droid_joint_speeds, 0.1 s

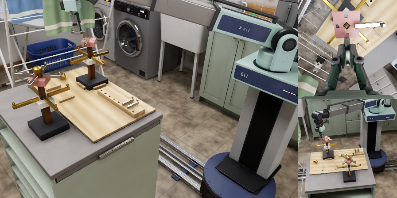R joints 46 103 231 229 0 -109 0, 661 -624 271, -7 7 -99, 71 70 0, 9. Torso joints 654. Base. Camera 1222 390 635, -60 -60 -53, -72 69 4

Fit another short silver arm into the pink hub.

[0.00, 0.00, 0.003, 0.003, 0.00, -0.04, -0.02, 1.00, 0.000, 0.000, 0.000, 0.00]
